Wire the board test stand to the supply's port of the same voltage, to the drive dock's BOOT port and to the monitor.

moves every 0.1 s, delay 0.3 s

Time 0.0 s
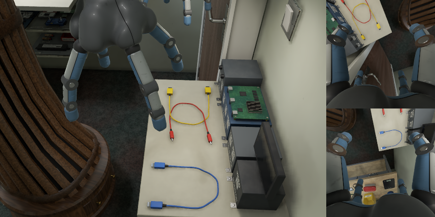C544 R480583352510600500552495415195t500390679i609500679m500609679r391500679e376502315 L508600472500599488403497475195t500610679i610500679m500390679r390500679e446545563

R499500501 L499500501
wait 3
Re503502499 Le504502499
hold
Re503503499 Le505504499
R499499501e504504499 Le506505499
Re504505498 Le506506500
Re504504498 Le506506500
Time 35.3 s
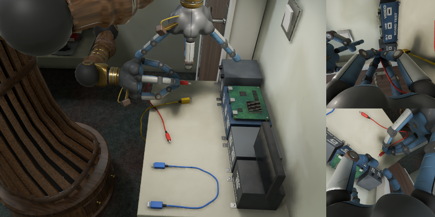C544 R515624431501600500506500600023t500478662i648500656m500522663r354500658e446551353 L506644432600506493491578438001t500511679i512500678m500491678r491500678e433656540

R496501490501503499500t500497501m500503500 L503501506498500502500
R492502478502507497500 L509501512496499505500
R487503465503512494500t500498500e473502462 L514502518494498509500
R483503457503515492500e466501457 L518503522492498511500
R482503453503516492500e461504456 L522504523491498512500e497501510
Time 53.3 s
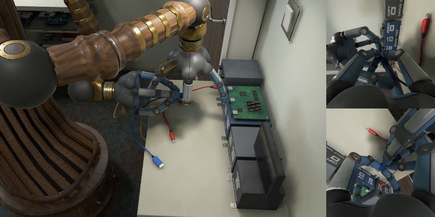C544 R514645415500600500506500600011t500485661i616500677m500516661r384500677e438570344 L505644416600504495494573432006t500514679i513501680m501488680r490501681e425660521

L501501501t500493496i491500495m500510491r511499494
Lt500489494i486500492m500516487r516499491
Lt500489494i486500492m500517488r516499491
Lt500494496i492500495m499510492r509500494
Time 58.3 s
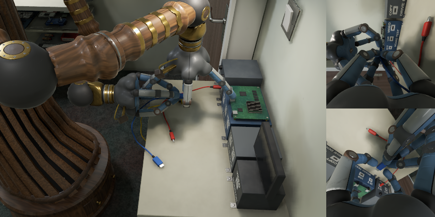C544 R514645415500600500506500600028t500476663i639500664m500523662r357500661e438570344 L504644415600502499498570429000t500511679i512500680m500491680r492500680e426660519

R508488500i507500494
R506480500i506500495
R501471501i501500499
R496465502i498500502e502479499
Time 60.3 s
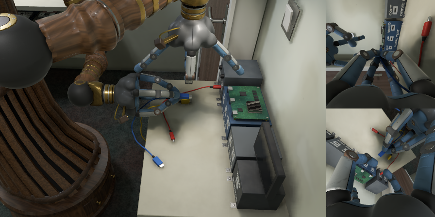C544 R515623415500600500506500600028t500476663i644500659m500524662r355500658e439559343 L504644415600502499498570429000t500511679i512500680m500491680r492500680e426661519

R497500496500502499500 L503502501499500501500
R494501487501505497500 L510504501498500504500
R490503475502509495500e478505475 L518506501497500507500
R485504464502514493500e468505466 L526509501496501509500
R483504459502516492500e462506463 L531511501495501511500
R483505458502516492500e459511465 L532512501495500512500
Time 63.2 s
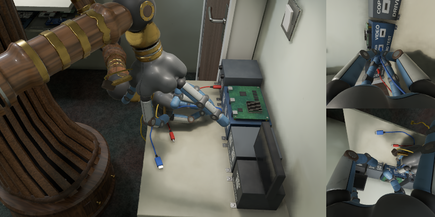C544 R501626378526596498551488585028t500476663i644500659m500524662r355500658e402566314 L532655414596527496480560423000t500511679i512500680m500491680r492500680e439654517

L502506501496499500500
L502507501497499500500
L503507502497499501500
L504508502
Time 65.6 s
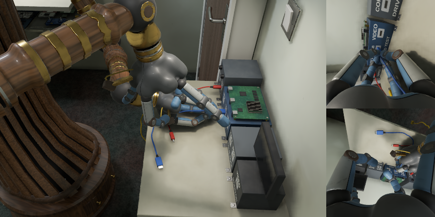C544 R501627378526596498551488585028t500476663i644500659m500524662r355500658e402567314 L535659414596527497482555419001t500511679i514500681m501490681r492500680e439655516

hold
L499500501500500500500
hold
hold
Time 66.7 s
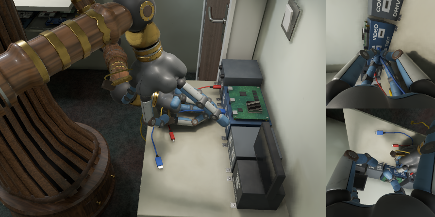C544 R501626378526596498551488585028t500476663i644500659m500524662r355500658e402566314 L535659414596527498483555419001t500511679i514500681m500490681r492500679e439655516

R499496500 L497501502500501501500t500499497i494500494m500504494r502500495
R499493498 Lt500507500i504500498m500492498r491500499
R499491496 L497501501t500509500i507500498m500489499r488500500
R498489495 Lt500509501i508500500m500489501r487500502
R498488495 Lt500502500i503500501m500496501r495500501
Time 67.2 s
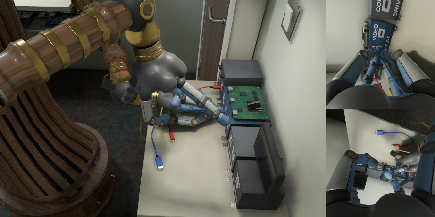C544 R501625377526596498551488585028t500476663i644500659m500524662r355500658e402566314 L535659415596527497482555419002t500512679i514500680m500490680r492500678e439655516

R499487495 L499499502t500502500i503500500m500496500r496500500
R500487495 L498497502i502500500r498500500
R499488496 L498493501
R499490496 L498489501
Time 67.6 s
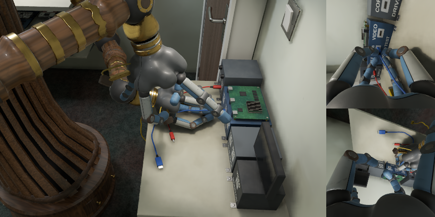C544 R501620375527596498551488585028t500476663i644500659m500524662r355500658e400564313 L534659414596527497481555419021t500521679i521500679m500480679r480500679e438655516

R499493497 L498482502
R499496499 L495478502t500503500i503500500m500497500r497500500
R499498500 L487477501t500509500i509500500m500492500r491500500e506497497
Re502496501 L478479501t500511500i511500500m500489500r489500500e502499498
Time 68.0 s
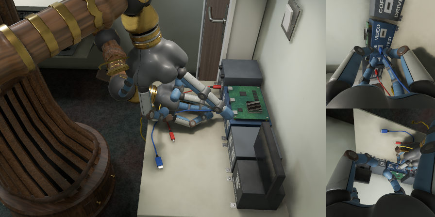C544 R501615372527596498551488585028t500476663i644500659m500524662r355500658e399561312 L533656415596528497481555419025t500522679i522500679m500478678r478500678e438655516

L469486502501500498500e492503498
R499500502 L462493502502500497500e484507499
L456495501503500496500e481509499
L453495501503500496500e479509499
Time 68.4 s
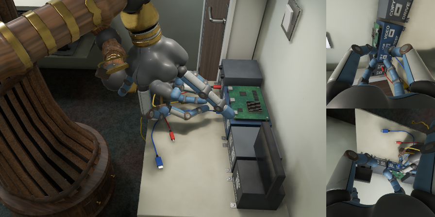C544 R501614371526596498551488585028t500476663i644500659m500524662r355500658e399560312 L528646415596528496481555419039t500530679i530500678m500471678r471500678e439655516

L451496501502500496500e477508499
R499501501500501500500 L451496501502500495500e478507499
R497506501500504501500 L451495502503500495500e479507499
R495513500500509503500 L451495501503500496500e480506498
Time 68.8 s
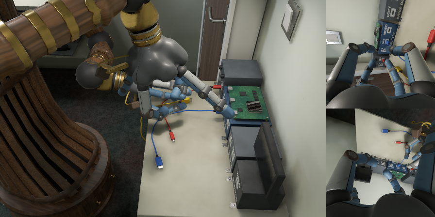C544 R500614372526596498551488585028t500476663i644500659m500524662r355500658e399560312 L509642415597523496483559421048t500534679i534500679m500466678r467500678e430659516

R493521500501515505500 L451496499502500496500e483504496
R492526500501519506500 L452496496502500495500e489502493
R492528499502520507500 L454496491503500495500e499499486
R493527499502519506500 L457497485503500496500e509495479
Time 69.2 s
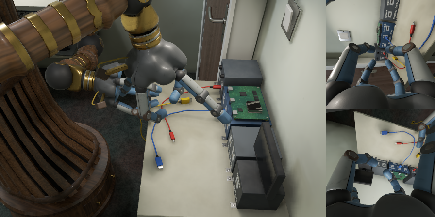C544 R499617371524597496557489581028t500476663i644500659m500524662r355500658e400561312 L488639415598518496486563423048t500534679i534500679m500466678r467500678e418662516

R494526500502517505500 L466498479502500496500e522490471
R496523500502515505500 L473498476502500497500e525487467
R497522501503515505500 L478498473502501497500e520486465
R497523501503516504500 L482499468502501497500e516485461
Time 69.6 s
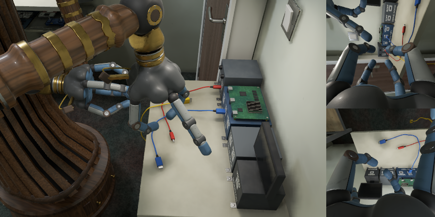C544 R496629370513599494579493560028t500476663i644500659m500524662r355500658e402566314 L467637411599511496489566426048t500534679i534500679m500466678r466500678e416662511

R497525500503517504500 L486500464502501497500e513483459
R498531500503514503500 L490500468501501497500e503487467
R498536500503509502500 L494500477501501498500e494494480
R498528501501505501500 L497500488e493499491
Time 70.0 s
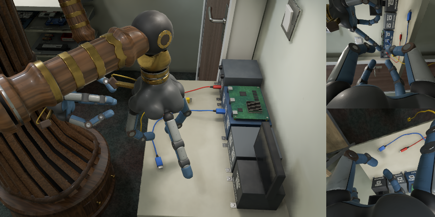C544 R494639370504600496592497539028t500476663i644500659m500524662r355500658e404573316 L457636399600506495492569428048t500534679i534500679m500466678r466500678e425656496

R499515501
R499506502
hold
hold
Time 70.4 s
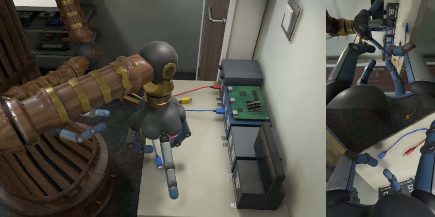C544 R493653370500600500597500523028t500476663i644500659m500524662r355500658e403582318 L454636387600503495494571430048t500534679i534500679m500466678r466500678e424653485

L499501501
hold
hold
hold
L500501502
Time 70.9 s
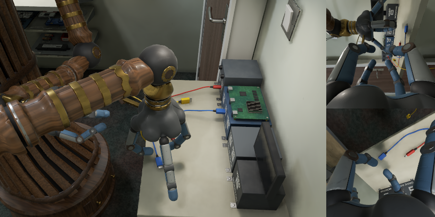C544 R493654370500600500597500523028t500476663i644500659m500524662r355500658e403582318 L454636387600503494494571430048t500534679i534500679m500466678r466500678e423653486

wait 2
R500508502
R501517502
R501523501500499500500
R500524501
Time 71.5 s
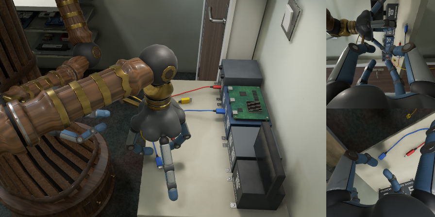C544 R493654370500600500597500523028t500476663i644500659m500524662r355500658e403582318 L454636388600503494494571430048t500534679i534500679m500466678r466500678e423653486

R499521501e501507503
R500517501
R500512501
R499510502
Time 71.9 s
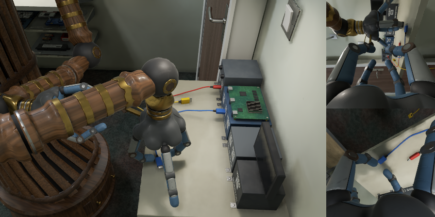C544 R494663370500600500597500524028t500476663i644500659m500524662r355500658e403587320 L454636388600504494494571430048t500534679i534500679m500466678r466500678e423653486

R499507501
R499505501t500503500i502500498m500498500
Rt500505500m500496500
hold
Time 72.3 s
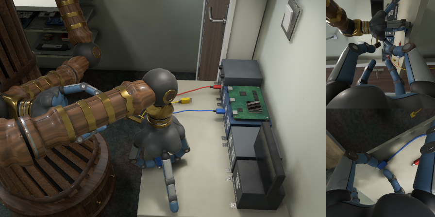C544 R494669370500600500597500524028t500476663i644500659m500524662r355500658e403590320 L454636388600503494494571430048t500534679i534500679m500466678r466500678e423653486

Rt500504501m500496501
Rt500504501m500496501
Rt500504501m500496501
Rt500499500m499500500
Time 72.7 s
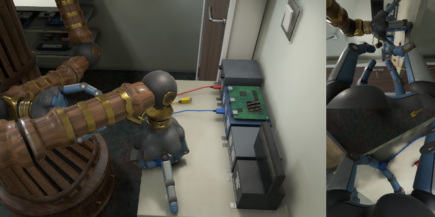C544 R494670370500600500597500524020t500481662i643500660m500520662r355500658e403590320 L454636388600503494494571430048t500534679i534500679m500466678r466500678e423653486

Rt500503497i501500499m500493495r503500502
Rt500508493i497500502m500487489r507500506
Rt500511492i494500505m500483487r508500506
Ri492500506r508500506
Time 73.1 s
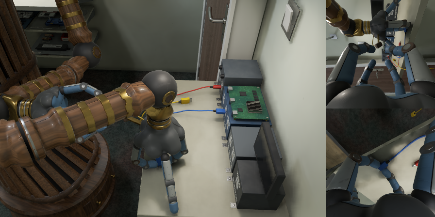C544 R494670370500600500597500524014t500484663i643500660m500517663r355500658e403590320 L454636388600503494494571430048t500534679i534500679m500466678r466500678e423653486

Rt500510493i491500506r508500506
Ri492500506r508500506
Ri493500505r508500506
R500503500
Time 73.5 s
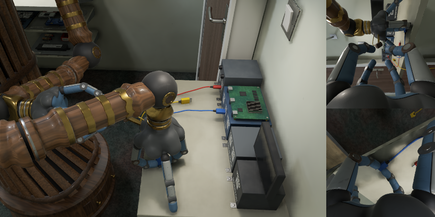C544 R494670370500600500597500524011t500485661i639500664m500516661r361500663e403590320 L454636388600503494494571430048t500534679i534500679m500466678r466500678e423653486

hold
Ri494500504r508500506
R499500501
R499495501
R500488500r508500505
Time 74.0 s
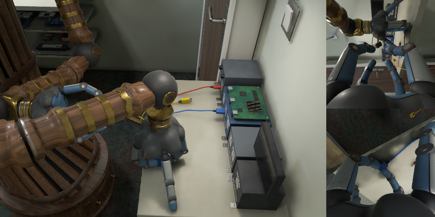C544 R494670370500600501597500524011t500485661i635500667m500516661r363500665e403590320 L454636388600503494494571430048t500534679i534500679m500466678r466500678e423653486

R500482501499498500500m500483488r506500504
R501478503499490500500i503500498r505500503e505483497
R503478504500482500500r505500503e508480498
R504480505500479500500
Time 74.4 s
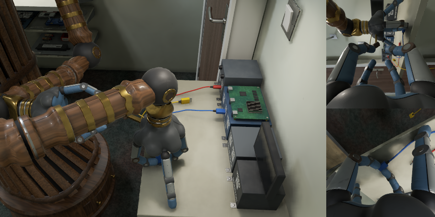C544 R494667370500600500597500524011t500485661i626500673m500516661r370500670e403589320 L454636388600503494494571430048t500534679i534500679m500466678r466500678e423653486

R506482506500478500500
R508483508500477500500
R509484509500477500500
R510487510500478500500e515485506
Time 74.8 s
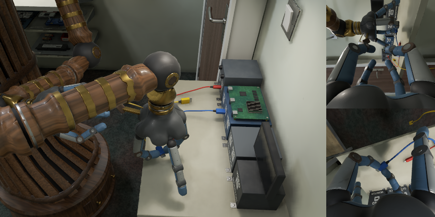C544 R495658371500600500589500546011t500485661i624500674m500516661r376500674e405582319 L454636388600503494494571430048t500534679i534500679m500466678r466500678e423653486

R511489511499478500500 L501500501
R513490511499478500500 L508500501e497502503
R513491513500478500500 L517500500e493506507
R514493513500478500500 L527501500e491507509
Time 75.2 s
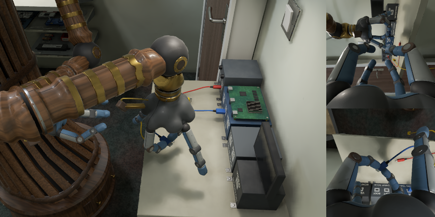C544 R500651374500600500567500574011t500485661i625500674m500516661r377500674e411576321 L454636388600503494494571430048t500534679i534500679m500466678r466500678e423653486

R514495513500478500500 L532501500e496505509
R514496513500477499500 L525500501
R514496512500479499500 L513500501
R509497509500486500500 L503500501
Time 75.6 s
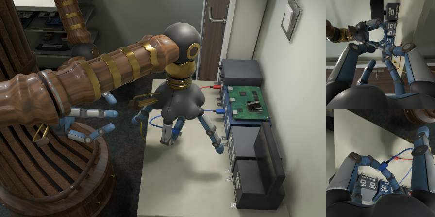C544 R506647379500600500538500593011t500485661i625500674m500516661r377500674e418572325 L462636387600504495494571430048t500534679i534500679m500466678r466500678e420655488

R504499505500493500500 L500500501
R501500503500497499500
hold
hold
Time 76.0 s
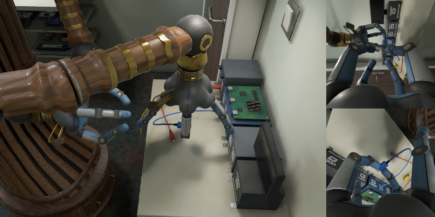C544 R512645384500600500509500600011t500485661i625500674m500516661r377500674e423570329 L469636387600504495494571430048t500534679i534500679m500466678r466500678e421656490

hold
L509500501
L520500501501500500500
L528499501502500501500
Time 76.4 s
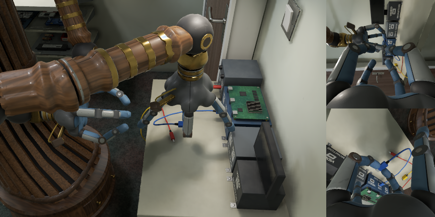C544 R512645384500600500506500600011t500485661i625500674m500516661r377500674e424570329 L469636387600503494494571430048t500534679i534500679m500466678r466500678e421656490

L532499500502499501500
L533500500
L532500500501500500500t500498500i498500500m500502500r502500500
L532500500t500492500i492500500m500507500r507500500
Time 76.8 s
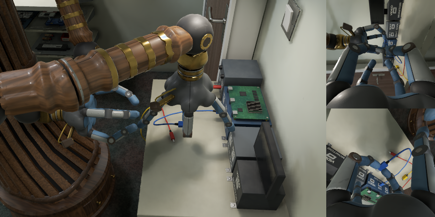C544 R512645384501600500506500600011t500485661i625500674m500516661r377500674e424570329 L477636386600504495493572431048t500534679i534500679m500466678r466500678e423655491

R499500501 L532502501t500489500i489500500m500511500r511500500
L527510501t500498499i497500499m500502499r502500499e511496503
L520518501t500495498i492500497m500508497r508500497
L511518501t500497500i497500500m500504500r503500500
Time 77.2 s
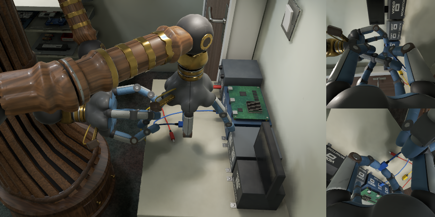C544 R512645384501600500506500600011t500485661i625500674m500516661r377500674e424570329 L492635386600504496494573432043t500531679i532500679m500468679r469500679e428653490

L503514501t500497501m500502501r502500501
L501507501t500498502i498500502m500501502r502500502
Lt500496501i496500501m500503501r503500501
Lt500495500i495500500m500504500r505500500
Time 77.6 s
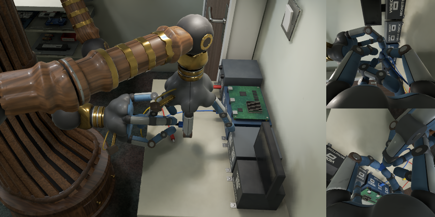C544 R512645384501600500506500600011t500485661i625500674m500516661r377500674e423570329 L502641385600504496494573432026t500523678i523500677m500477677r477500677e430653492

L500500501t500494500i494500500m500506500r506500500
Lt500494500i494500500m500505500r506500500
Lt500494500i494500500m500505500r506500500
Lt500494499i493500499m500506499r506500499
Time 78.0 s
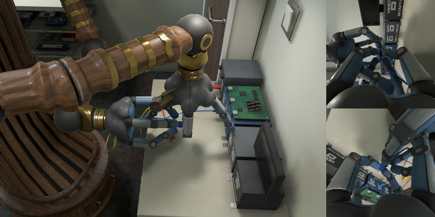C544 R512645384501600500506500600011t500485661i625500674m500516661r377500674e423570329 L502643385600504496494573432020t500519679i520500679m500479679r479500679e430653492

Lt500497499i493500499m500506499r506500499
L500500502t500499499i493500499m500505500r506500500
Lt500500499i499500499m500505500r506500500
Lm500506499r504500499
